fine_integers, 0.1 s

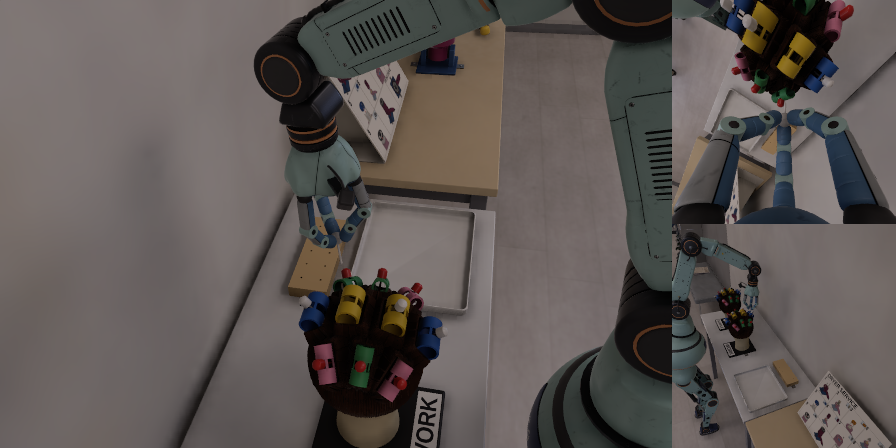R 390 -94 324, -12 0 -99, 99 7 -12, 8, tips 0 -11 146, 11 6 145, -10 6 146. Base. Camera 223 491 867, 21 -73 -65, -97 -23 -5
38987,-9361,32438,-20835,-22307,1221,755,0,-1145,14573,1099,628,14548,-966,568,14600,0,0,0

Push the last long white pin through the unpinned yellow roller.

37978,-5953,33941,-21082,-21804,1314,0,0,273,13800,-705,-454,13349,953,-526,13321,0,-8,-1
